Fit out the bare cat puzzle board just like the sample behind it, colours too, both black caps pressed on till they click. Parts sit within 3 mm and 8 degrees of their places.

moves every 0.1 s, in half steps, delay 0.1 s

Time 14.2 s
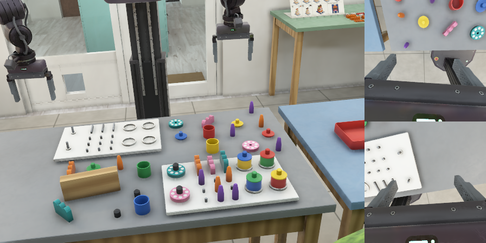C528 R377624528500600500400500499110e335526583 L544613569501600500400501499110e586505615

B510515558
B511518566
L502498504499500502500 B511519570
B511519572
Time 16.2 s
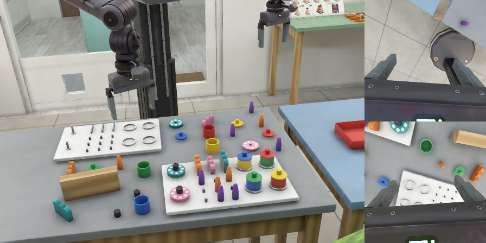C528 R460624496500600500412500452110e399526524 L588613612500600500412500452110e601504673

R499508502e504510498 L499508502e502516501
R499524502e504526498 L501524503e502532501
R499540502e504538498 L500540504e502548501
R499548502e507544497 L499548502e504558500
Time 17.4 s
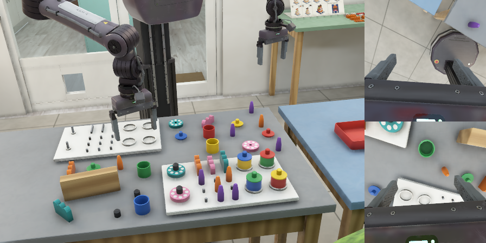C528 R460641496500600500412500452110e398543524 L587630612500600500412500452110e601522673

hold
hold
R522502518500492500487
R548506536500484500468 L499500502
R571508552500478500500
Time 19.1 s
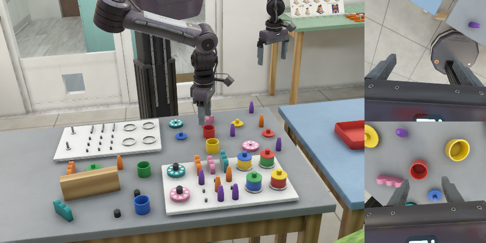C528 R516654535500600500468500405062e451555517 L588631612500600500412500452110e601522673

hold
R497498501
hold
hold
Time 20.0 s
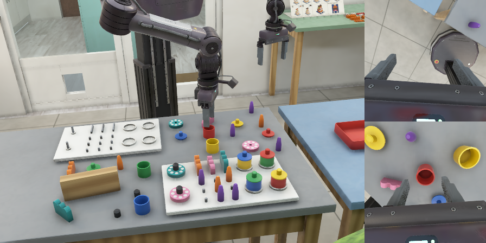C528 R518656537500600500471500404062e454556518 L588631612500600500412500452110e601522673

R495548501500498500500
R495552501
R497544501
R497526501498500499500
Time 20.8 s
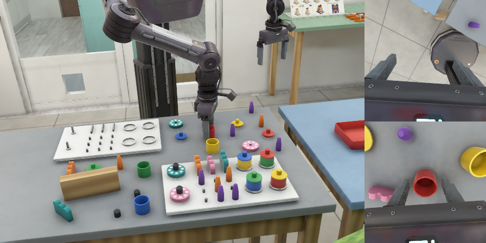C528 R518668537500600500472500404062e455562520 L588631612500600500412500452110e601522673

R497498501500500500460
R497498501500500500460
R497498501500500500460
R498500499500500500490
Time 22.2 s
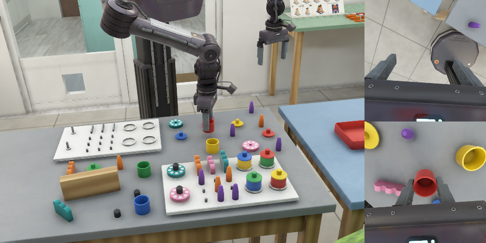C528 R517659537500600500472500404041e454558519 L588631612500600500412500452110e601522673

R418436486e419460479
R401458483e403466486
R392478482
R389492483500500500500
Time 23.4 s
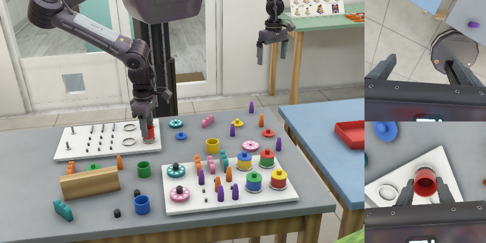C528 R465660527500600500472500404041e402549522 L587631612500600500412500452110e602522673

R501500503
hold
hold
R497502501
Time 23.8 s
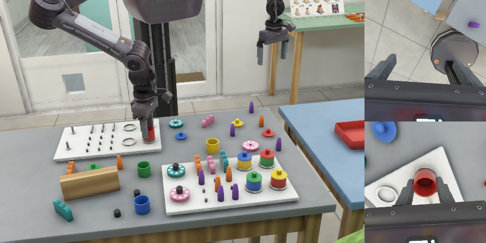C528 R465661527500600500472500404041e403550522 L587631612500600500412500452110e602522673

R496506502
R496506502
R499506502
R499506502
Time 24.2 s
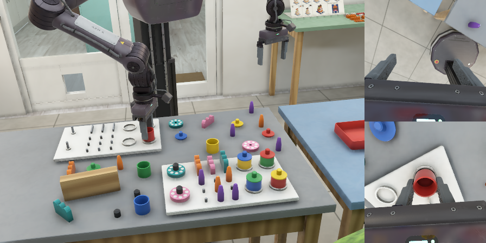C528 R465662527500600500472500404041e403550522 L588631612500600500412500452110e602522673

R499506502
R497508501
R497506501
R499504502
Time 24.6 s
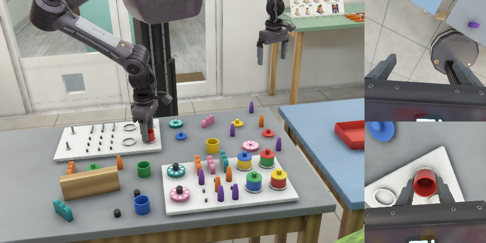C528 R465664527500600500472500404041e403551522 L588631612500600500412500452110e602522673

R499502502
hold
hold
R499500502
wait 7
R499500502500500500515
hold
hold
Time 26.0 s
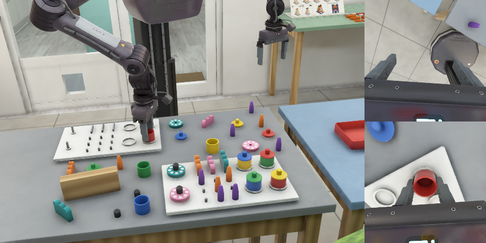C528 R465664528500600500472500404041e404551522 L588631612500600500412500452110e602522673

hold
R497494501
R497474501
R499452495500500500503
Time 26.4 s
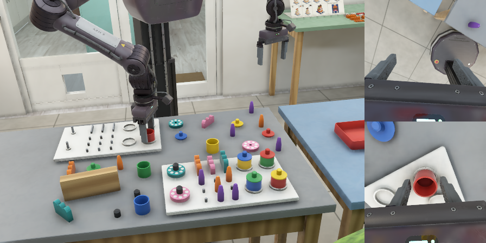C528 R465663528500600500472500404056e403551522 L588631612500600500412500452110e602522673

R500442469
R499446443500502500503
R499464420
R498484403
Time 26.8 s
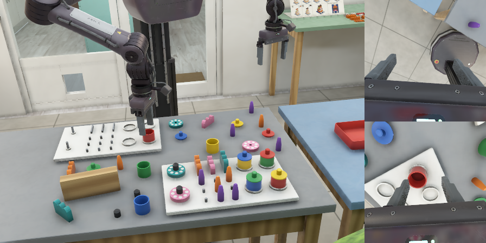C528 R465652521500600500471500404062e400546523 L588631612500600500412500452110e602522673

R498496398e524492487
R500500400e531490484
R499506401
R497516412
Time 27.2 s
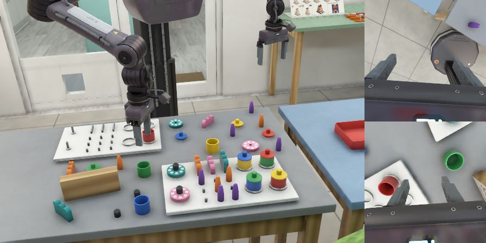C528 R465651499500600500471500404062e404544521 L587631611500600500412500452110e602522673

R498524438
R498528464
R498516485
R499504497
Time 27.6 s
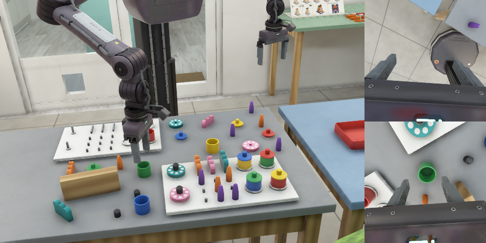C528 R465656484500600500471500404062e411547518 L587631611500600500412500452110e601522673

hold
hold
hold
R499504502
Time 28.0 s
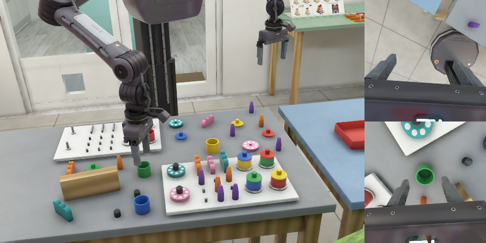C528 R465656484500600500471500404062e412547518 L587631612500600500412500452110e601522673

R499524502
R498544503
R499552502
R497546501
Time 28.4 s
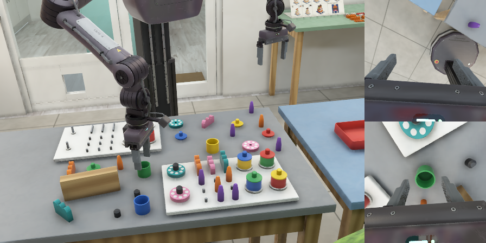C528 R465661484500600500471500404062e414550518 L587631612500600500412500452110e601522673

R499526502
hold
hold
R499496502500500500460
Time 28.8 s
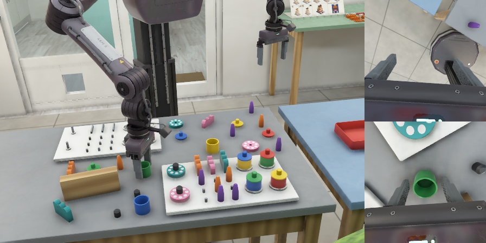C528 R465668484500600500471500404062e416553518 L587631611500600500412500452110e601522673

R499498502500500500460
R499498502500500500460
hold
R497498501500500500460
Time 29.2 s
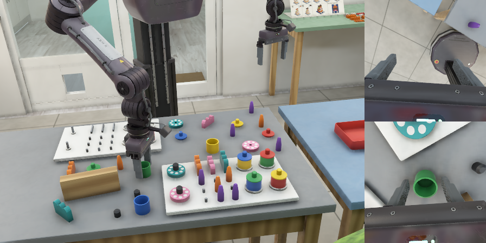C528 R465668484500600500471500404058e416553518 L588631612500600500412500452110e601522673

R497500501498500499460
R499500502498500499490
R499500502500500500490
R499500502500500500490
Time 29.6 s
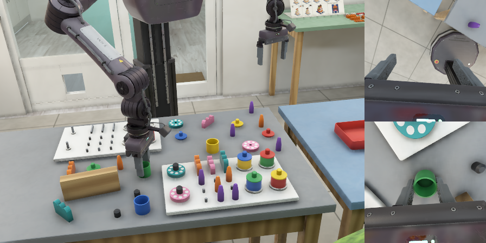C528 R464668484500600499471499404041e416553518 L587631612500600500412500452110e601522673

hold
hold
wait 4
R499476502
R499450506e484470500
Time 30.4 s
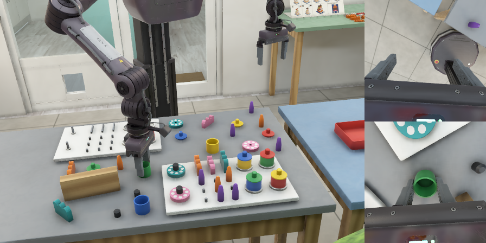C528 R465668484500600500471500404041e416553518 L587631612500600500412500452110e601522673

R497430524501500498500e474462501
R496424549
R496436572
R496454588
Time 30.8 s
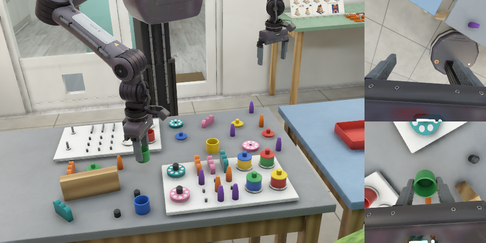C528 R464654489501600500471500404041e408546519 L588631611500600500412500452110e601522673

R496472596
R497484598
R495492602502500501500
R494498604e489502507
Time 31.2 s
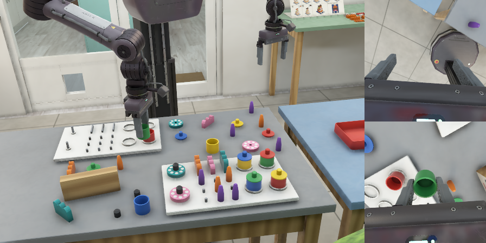C528 R464647509501600499471500404041e399544523 L587631612500600500412500452110e601522673

R494502604e495504504
R498504601e500508500
R498510601e507516497
R496516600e516520493
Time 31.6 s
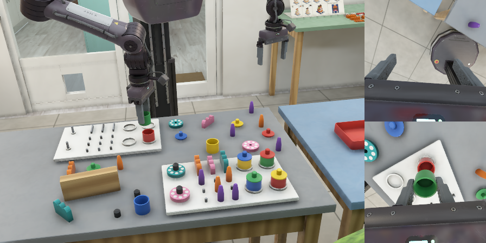C528 R463647532500600500471500404041e397545525 L587631612500600500412500452110e602522673

R495532590
R497546575
R497552547
R497546517
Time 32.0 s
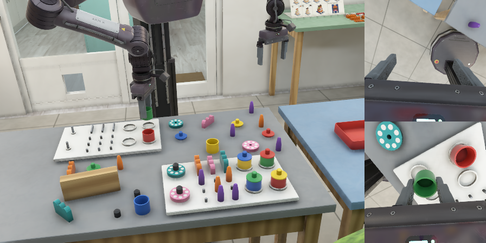C528 R463654551500600500471500404041e402551523 L588631612500600500412500452110e602522673

R498528503
hold
hold
hold
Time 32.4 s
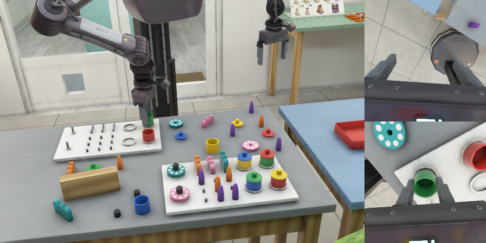C528 R462661553500600500471500404041e403555523 L588631612500600500412500452110e602522673

R498500499
R498502499
R497504501
R497506501
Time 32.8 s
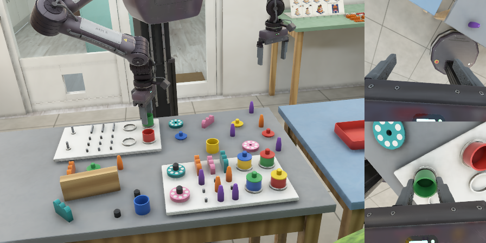C528 R462661553500600500471500404041e403555523 L588631612500600500412500452110e602522673

R497508501
R499508502
R497508501
R497508501
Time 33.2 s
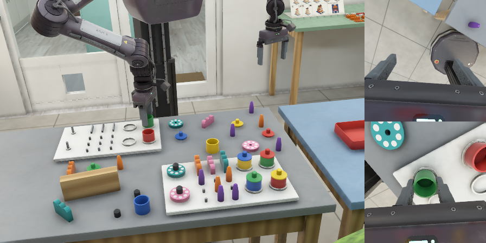C528 R462663553500600500471500404041e403556523 L588631612500600500412500452110e602522673

R497506501
hold
hold
R497500501
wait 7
R497500501500500500515
hold
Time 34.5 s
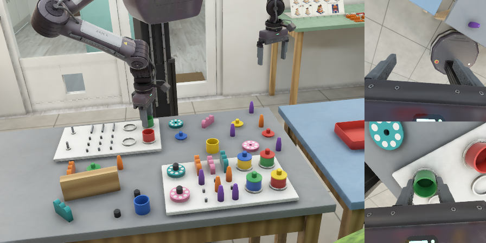C528 R462664553500600500471500404041e403556524 L588631612500600500412500452110e602522673

hold
hold
hold
hold
R499494502
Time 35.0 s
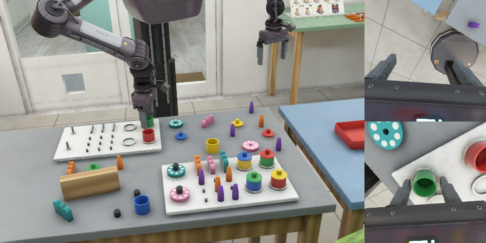C528 R462664553500600500471500404056e403556524 L588631612500600500412500452110e602522673

R499472502
R507452497500500500503
R527444481
R552448464500500500505
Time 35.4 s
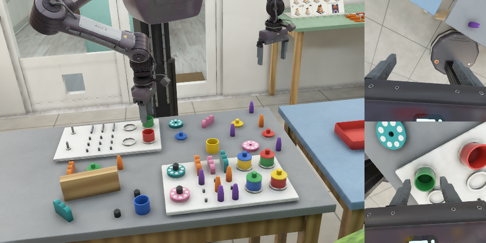C528 R463657552500600500471500404056e402554523 L587631612500600500412500452110e602522673

R572466450
R582484442500500500507e575492473
R584492441e577494476
R584494441e576498482
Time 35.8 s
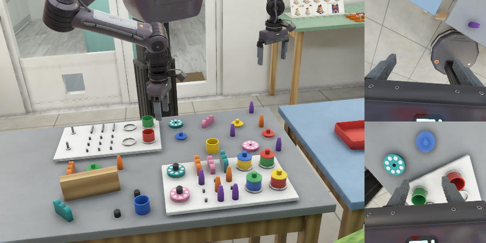C528 R480650541500600500471500404063e414551518 L588631612500600500412500452110e602522673

R583498443e575500487
R584500441e578500491
R584502441
R584502441
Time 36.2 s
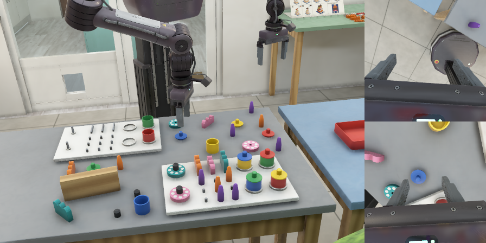C528 R499650528500600501471501404063e431551515 L588631612500600500412500452110e601522673

R582508442
R574516446
R554522460
R533524476
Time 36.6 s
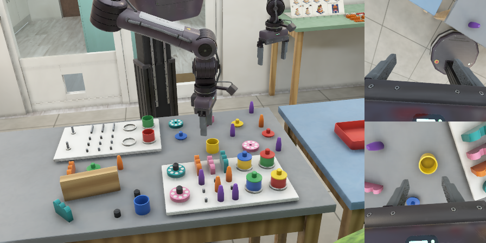C528 R517653515500600501471501404063e448553516 L588631612500600500412500452110e601522673

R513516489
hold
hold
hold
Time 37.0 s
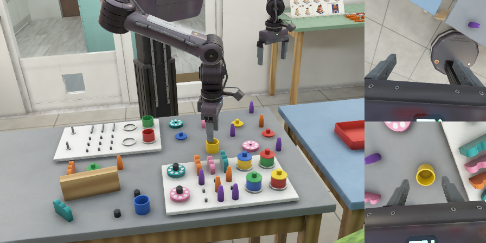C528 R520656513500600501471501404063e453555517 L588631612500600500412500452110e601522673

R496524500
R496548500e517520510
R496554502
R497546501
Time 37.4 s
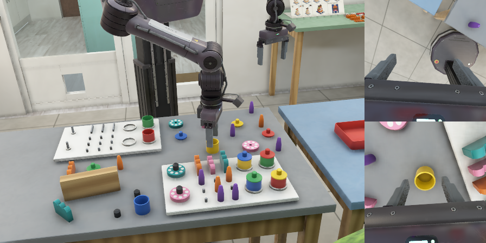C528 R520663513500600501471501404063e454557518 L588631612500600500412500452110e601522673

R496526500
hold
hold
R497498501498500499460
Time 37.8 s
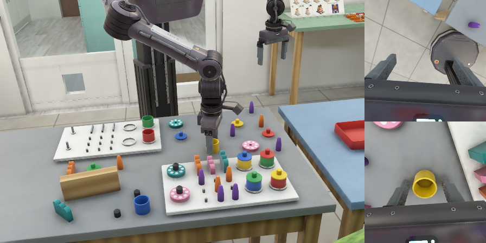C528 R519668513500600500471500404063e456560520 L588631612500600500412500452110e602522673

R499498502500500500460
R498498503500500500460
hold
R497500501500500500460
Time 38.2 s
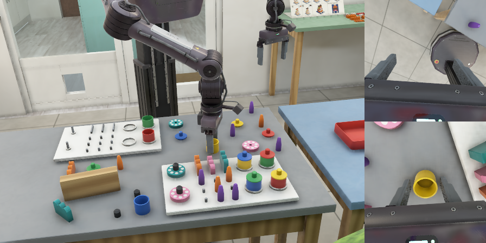C528 R520668513500600500471500404049e456560520 L588631612500600500412500452110e601522673

R497500501500500500460
hold
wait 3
R495474501
R491448504
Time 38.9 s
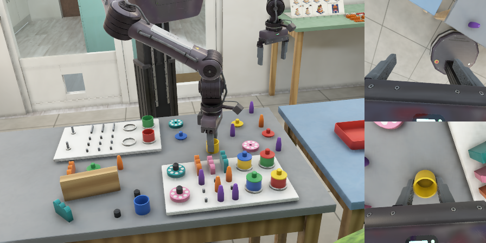C528 R520668513500600500471500404041e456560520 L588631612500600500412500452110e602522673

R477428512
R453424523
R432436532e434464481
R417454541e424470487
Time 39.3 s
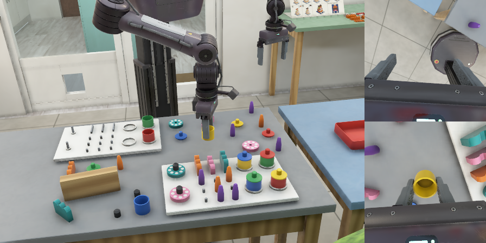C528 R514654516500600499471500404041e447554516 L588631612500600500412500452110e601522673

R408472548
R406484548
R406494548
R406498548
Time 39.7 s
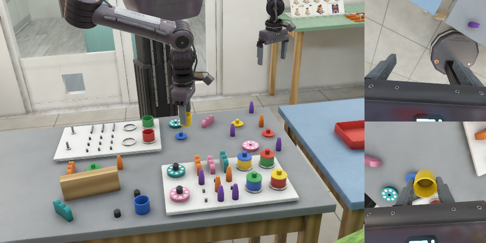C528 R496647525501600499471500404041e428549515 L588631612500600500412500452110e601522673

R406500548
R406500548e423488524
R406502548e421488530
R407504549
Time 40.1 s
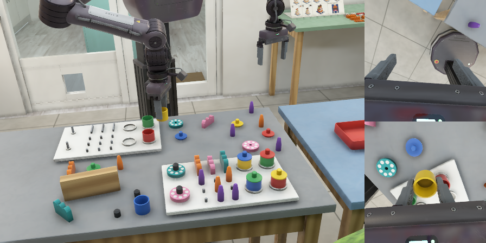C528 R475647536500600500471500404041e409548519 L588631612500600500412500452110e601522673

R407510549
R409516546
R415532545
R428546538
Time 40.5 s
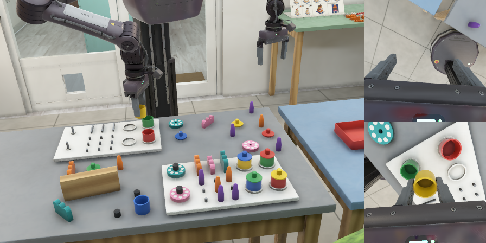C528 R455649546500600500471500404041e390547530 L587631612500600500412500452110e601522673

R456552523
R484548507
R497528501
R500508500
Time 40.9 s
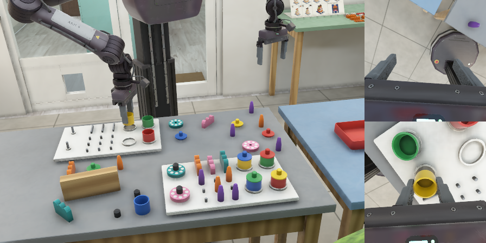C528 R445660552500600500471500404041e383548536 L587631612500600500412500452110e601522673

hold
hold
hold
hold
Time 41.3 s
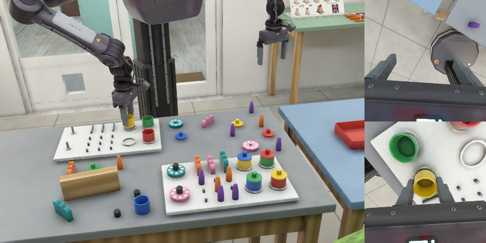C528 R445661551500600500471500404041e383549536 L587631612500600500412500452110e601522673

R499502502
R499504502
R497506501
R497506501
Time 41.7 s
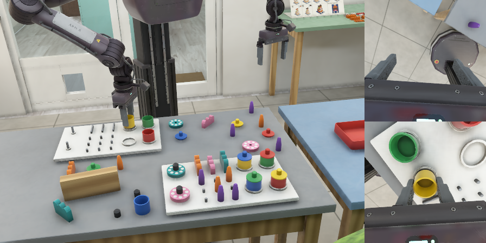C528 R445661551500600500471500404041e383549536 L588631612500600500412500452110e601522673

R498506503
R499508502
R497508501
R497508501
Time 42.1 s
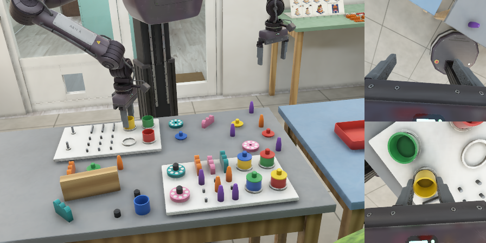C528 R445663551500600500471500404041e384550536 L587631612500600500412500452110e601522673

hold
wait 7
R497500501500500500516
hold
hold
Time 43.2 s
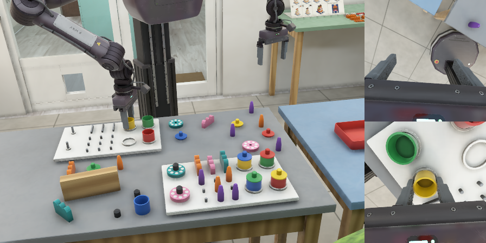C528 R445664551500600500471500404041e384550536 L588631612500600500412500452110e601522673

hold
hold
hold
R499486502
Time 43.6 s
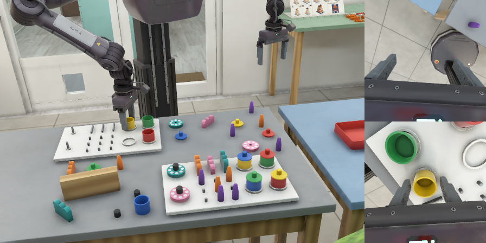C528 R445664551500600500471500404057e384550536 L587631612500600500412500452110e601522673

R501460503
R515444498500500500487
R548444487
R578456475500500500477
